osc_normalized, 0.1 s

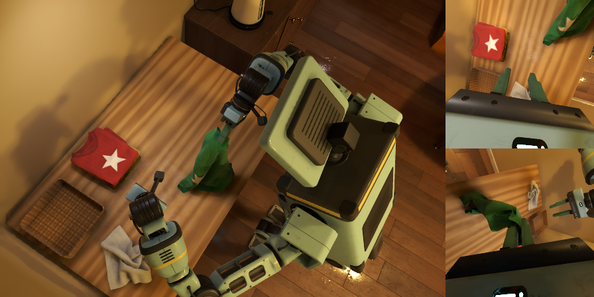R 433 137 369, 1 66 -75, 1 75 66, 8. L 529 408 297, 33 -27 -90, -94 -4 -33, 38. Base. Camera 265 567 1412, 13 -36 -92, -82 -56 10

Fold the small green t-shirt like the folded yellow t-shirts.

[0.000, -0.005, 0.050, 0.000, 0.000, 0.000, 0.85, -0.001, 0.001, 0.052, 0.000, 0.000, 0.000, 0.32, 0.000, 0.000, 0.000]
